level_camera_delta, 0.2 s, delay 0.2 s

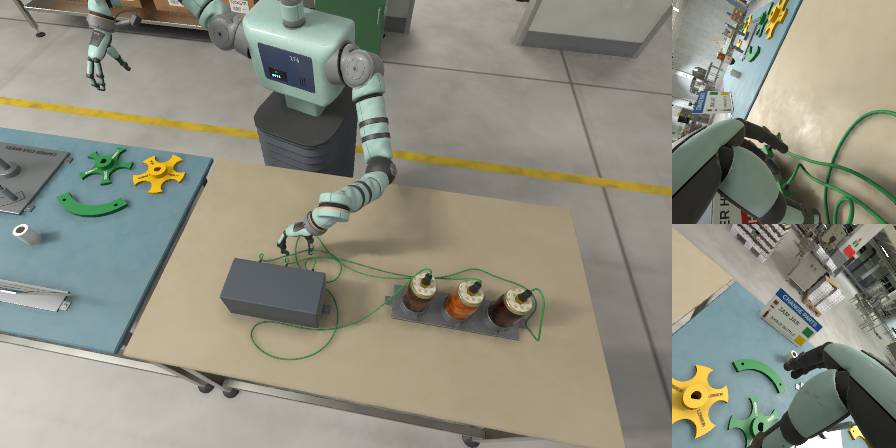R -607 599 869, 0 100 0, -43 0 -90, 81, tips 13 -10 103, 18 89 104, 3 90 105. L -97 850 466, -4 96 -27, 98 0 -18, 55, tips 13 -3 105, 18 -78 105, -4 -63 103. Base. Camera 916, 1 84 54, 100 -1 0

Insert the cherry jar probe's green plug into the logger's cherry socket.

R499500502 L513426554500500501506t500500500i500501500m506487502 B499500500
